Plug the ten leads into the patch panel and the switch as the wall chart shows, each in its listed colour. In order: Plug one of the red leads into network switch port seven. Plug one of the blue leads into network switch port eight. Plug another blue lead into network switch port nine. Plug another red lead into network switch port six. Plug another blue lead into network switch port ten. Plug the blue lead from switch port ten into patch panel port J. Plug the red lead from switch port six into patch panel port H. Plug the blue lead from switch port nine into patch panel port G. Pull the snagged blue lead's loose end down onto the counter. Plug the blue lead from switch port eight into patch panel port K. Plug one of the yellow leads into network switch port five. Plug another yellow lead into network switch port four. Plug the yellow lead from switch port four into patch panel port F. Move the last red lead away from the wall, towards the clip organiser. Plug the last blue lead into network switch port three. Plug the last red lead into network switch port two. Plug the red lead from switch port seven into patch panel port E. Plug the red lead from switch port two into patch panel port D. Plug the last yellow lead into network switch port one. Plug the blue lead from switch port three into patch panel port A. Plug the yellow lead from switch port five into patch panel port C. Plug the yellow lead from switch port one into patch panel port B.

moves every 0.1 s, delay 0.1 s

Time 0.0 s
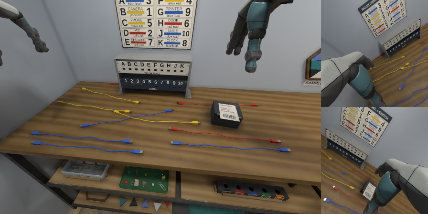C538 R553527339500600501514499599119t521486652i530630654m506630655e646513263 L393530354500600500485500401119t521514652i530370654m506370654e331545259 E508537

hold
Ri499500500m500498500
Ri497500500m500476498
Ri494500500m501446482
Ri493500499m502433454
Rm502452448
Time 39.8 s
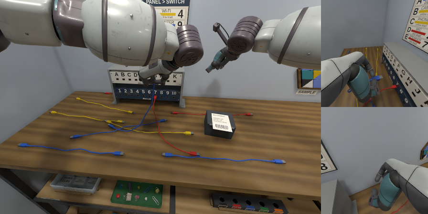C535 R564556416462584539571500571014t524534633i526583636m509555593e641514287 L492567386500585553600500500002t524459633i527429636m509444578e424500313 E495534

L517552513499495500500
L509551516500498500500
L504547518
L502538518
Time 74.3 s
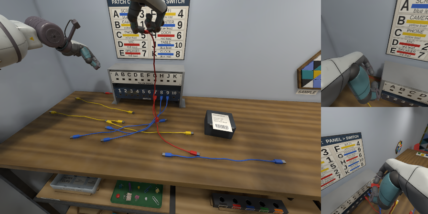C535 R483511382479584550592500539002t525541633i527571636m509556579e576477309 L416556421549584523542500409014t524466633i526418635m509446593e357519278 E495534

R453484469499509499500
R454491470500511499500
R456503473500514500500e439485488
R467521484499516500500e446488487
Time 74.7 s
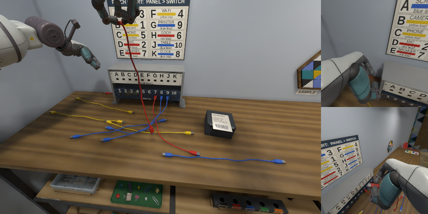C535 R465505370486585552597500526002t525541633i527571636m509556579e554470307 L416556421549584523542500409014t524466633i526418635m509446593e357519278 E495534

R486537498499516500500e464500496
R505549511499514500500e484515509
R517551519499511500500
R521550521500509500500
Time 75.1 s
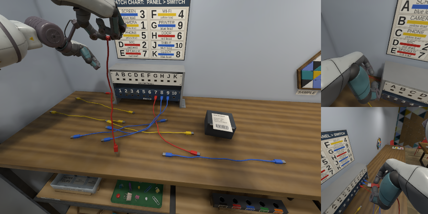C535 R458518367497585553600500504002t525541633i527571636m509556579e538470306 L416556421549584523542500409014t524466633i526418635m509446593e357519278 E495534

R521549520500509500500t500507497i501493497
R520549519500509500500t500504498i501496498
R520549520499508500500
R520549521499508500500
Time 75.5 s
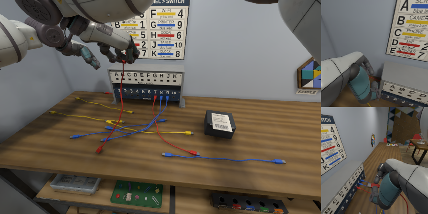C535 R466538376504585553600501491002t525541633i527571636m509556579e540480313 L416556421549584523542500409014t524466633i526418635m509446593e357518278 E495534

R520550521500508500500t500505498
R518550520500508500500e501526513
R517550519500507500500
R514550519500506500500t500506498i500495498
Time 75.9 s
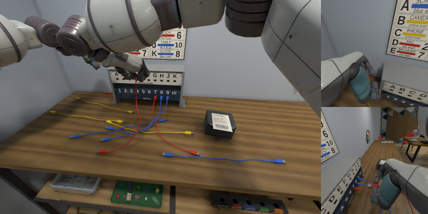C535 R474558384510585551598501480002t525541633i528571636m509556579e541491319 L416556421549584523542500409014t524466633i526418635m509446593e357518278 E495534

R512552519500505500500t501507497i501494497
R508553519500503500500t501506498
R506553520t501507497
R504547524t501508497i501493497
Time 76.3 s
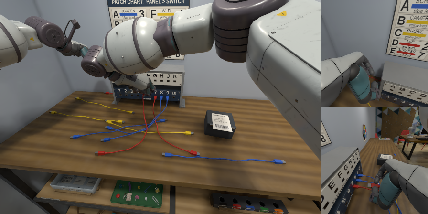C535 R479580392514585550596500472002t525541633i527571636m509556579e540505325 L416556421549584523542500409014t524466633i526418635m509446593e357519278 E495534

R503538530t501509496i501492496
R502525531t501510496i501491496
R502514527i502490495
R502506518
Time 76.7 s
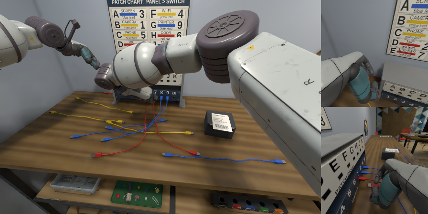C535 R481596403515586550596500472002t525541633i527571636m509556579e535517327 L416556421549584523542500409014t524466633i526418635m509446593e357518278 E495534

R501501508
R500499502
Rt500507497i500493497
Rt500504498i500496498
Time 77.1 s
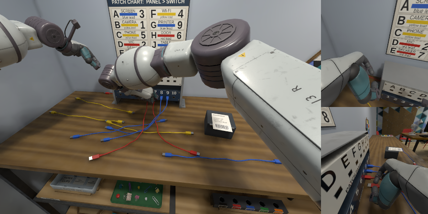C535 R482598408514585550596500472002t525541633i528571636m509556579e534519328 L416556421549584523542500409014t524466633i526418635m509446593e357519278 E495534

hold
hold
hold
R500500503
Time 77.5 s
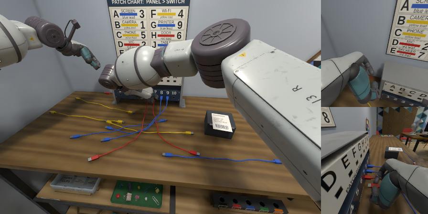C535 R482598408514585550596500472002t525541633i527571636m509556579e534519328 L416556421549584523542500409014t524466633i526418635m509446593e357519278 E495534

R501500507500499499500
R501500509500498499500
R501500508500498499500
R500500505
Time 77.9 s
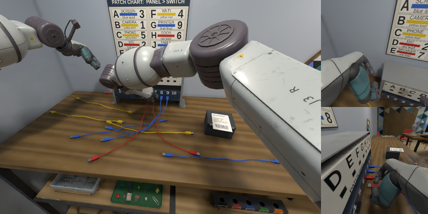C535 R482598411514585550597500474002t525541633i527571636m509556579e533520328 L416556421549584523542500409014t524466633i526418635m509446593e357519278 E495534

hold
hold
hold
hold
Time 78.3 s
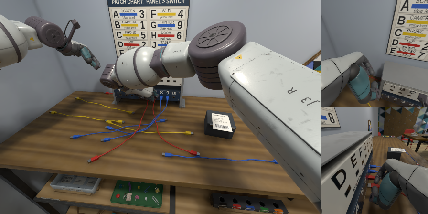C535 R482598412514585551597499474002t525541633i527571636m509556579e532520328 L416556421549584523542500409014t524466633i526418635m509446593e357519278 E495534

R501499502t501508497i501493497m500500501
R501499503t501510495i501491495
R501500505e500510503
R501500506t501511495i502490495m500500499e500511503
R501501505500501500500t501512495i502489494e500508501
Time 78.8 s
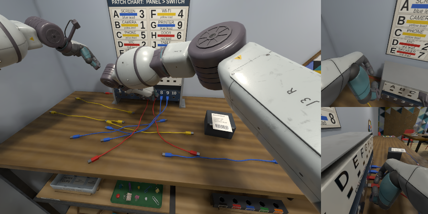C535 R482597413514585551597499474002t525541633i527571636m509556579e532522328 L416556421549584523542500409014t524466633i526418635m509446593e357519278 E495534

Rt502514494i503486493
Rt503516493i503484492
Rt504518492i504482490
Rt504520490i504480488
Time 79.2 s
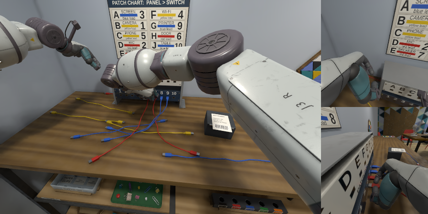C535 R482598414515585551596499474001t524542633i528571636m509556578e533524329 L416556421549584523542500409014t524466633i526418635m509446593e357519278 E495534

Rt505522489i505479487
R501501502499500500500
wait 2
R500500500
R500500497
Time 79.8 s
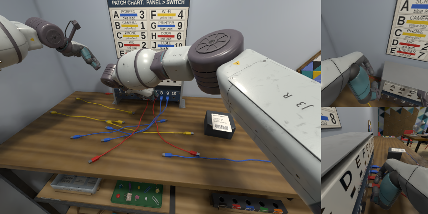C535 R482598414515585550597499474001t523542633i527571636m509556578e532524328 L416556421549584523542500409014t524466633i526418635m509446593e357519278 E495534

hold
Rt504518491i504482489
Rt504514493i503485491m500501498
R499500499t503510495i502489494
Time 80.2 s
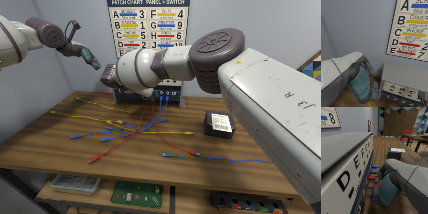C535 R482598413515585550596499474001t523542633i527571636m509556578e533523328 L416556421549584523542500409014t524466633i526418635m509446593e357519278 E495534

Rm500500499
Rm500499501
hold
hold
R500499499500498499500
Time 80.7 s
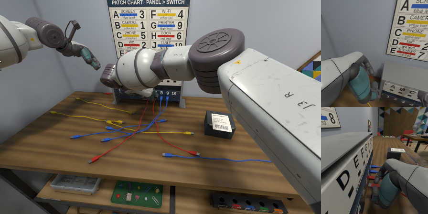C535 R482598413515585550596499474001t524542633i527571636m509556578e533523328 L416556421549584523542500409014t524466633i526418635m509446593e357519278 E495534

R499499499500496498500
hold
R499500499501499499500
R500500500
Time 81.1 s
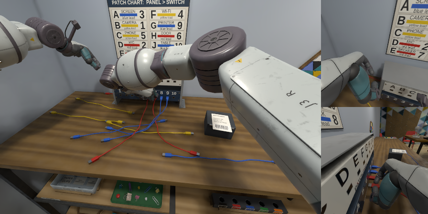C535 R482598412514585550597497477001t524542633i527571636m509556578e533523328 L416556421549584523542500409014t524466633i526418635m509446593e357519278 E495534

hold
hold
hold
R500500501
R500500503
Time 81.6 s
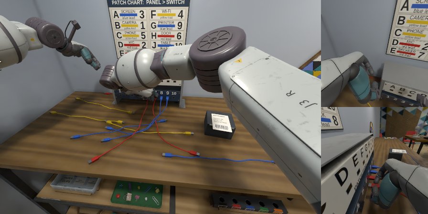C535 R482597412515585551597497477001t524542633i527571636m509556578e533523328 L416556421549584523542500409014t524466633i526418635m509446593e357519278 E495534

R501500506
R501500507
hold
Rt504512495i503487493m500500501
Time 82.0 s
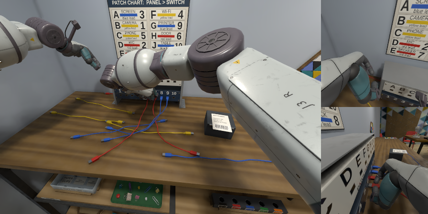C535 R482597414515585551597497477001t524542633i527571636m509556578e532523328 L416556421549584523542500409014t524466633i526418635m509446593e357519278 E495534

Rt504514494i503485492
Rt504517493i503483490
R501501504t504519491i503481488
Rt505520490i503479487
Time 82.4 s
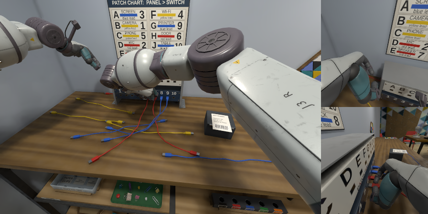C535 R482597414515585551597497477000t524543633i530571636m509556579e532523328 L416556421549584523542500409014t524466633i526418635m509446593e357519278 E495534

Rt505521489i501478485
Rt506521489i503478486
hold
R501501501
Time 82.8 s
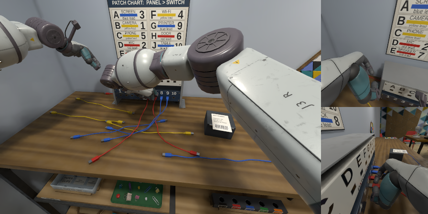C535 R482597414515584551597497477000t523543633i528571636m509556579e532523328 L416556421549584523542500409014t524466633i526418635m509446593e357519278 E495534

R500500498
R499500497
Rt506520490i504480487
Rt505516493i503483490m500501499
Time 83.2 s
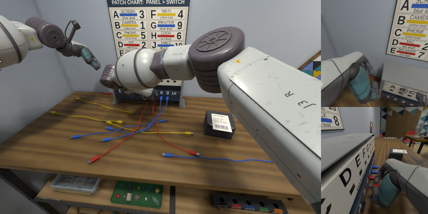C535 R482597413515585551597497477000t524543633i527571636m509556579e532523328 L416556421549584523542500409014t524466633i526418635m509446593e357519278 E495534

Rt505512495i502487493m500501498
Rt504510496i501489494
Ri501489494
Rm500499501
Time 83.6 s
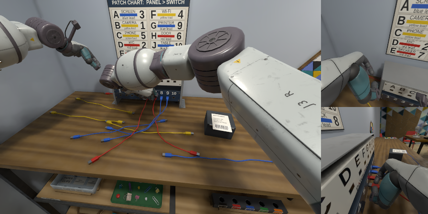C535 R481597413515585551597497477002t526542634i527571636m509557577e532523328 L416556421549584523542500409014t524466633i526418635m509446593e357519278 E495534

hold
hold
R501501499500496499500
R502503499500492498500
R504504498500491498500
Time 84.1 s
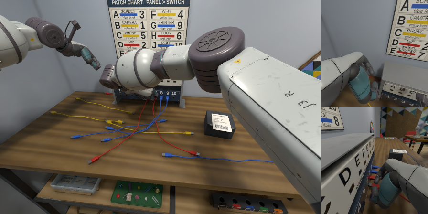C535 R481597413514585552598496479001t526542634i527571636m509556578e533522328 L416556421549584523542500409014t524466633i526418635m509446593e357519278 E495534

R503504498500492498500t502513494i502487493
R502502498500495499500t503515493i503486492
Rt503517491i504484490
Rt500517491i503483490
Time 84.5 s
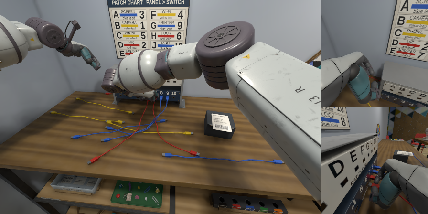C535 R482599412511584553599494490001t526542634i527571636m509556578e537520329 L416556421549584523542500409014t524466633i526418635m509446593e357519278 E495534

R500500501500500500500t500518491i504483490
Rt501520490i504481489
Rt503521489i503479487
R500501501t503519490i504481488
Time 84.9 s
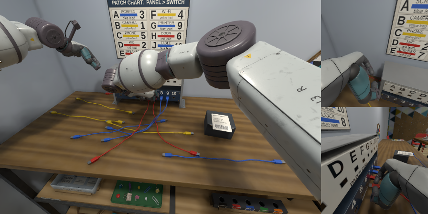C535 R482598412511584553599494490001t523542633i527571636m509556578e537520328 L416556421549584523542500409014t524466633i526418635m509446593e357519278 E495534

Rt504521488i505479486
Rt504522488i505478486
R500501502502505500500
R500501503503510500500
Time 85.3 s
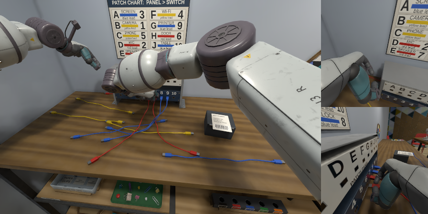C535 R482598412511584553599494490001t523542633i527571637m509556578e537520328 L416556421549584523542500409014t524466633i526418635m509446593e357519278 E495534

R500501502502508500500i505478485
R500501501
Rt504521489i505479487
Rt504517491i504483489
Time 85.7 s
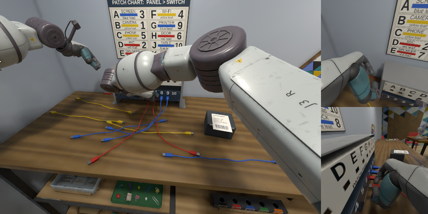C535 R483598413516582554598494480001t523542633i527571637m509556578e534522328 L416557421549584523542500409014t524466633i526418635m509446593e357519278 E495534

hold
Rt503514493i503485491
Rt502511495i502488493
Rt503513494i503486492
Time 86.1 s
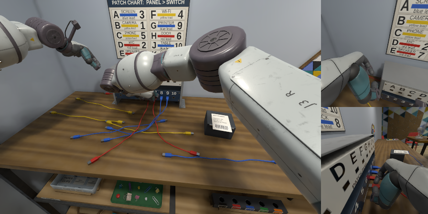C535 R483598413516582554598494480001t523542634i527571637m509556578e533523328 L416556421549584523542500409014t524466633i526418635m509446593e357519278 E495534

Rt503516492i503484490
R500501502501501501500t503514493i503486491
R501501504501502501500t503516492i501484490
R501501506501502501500t502513494i497488493
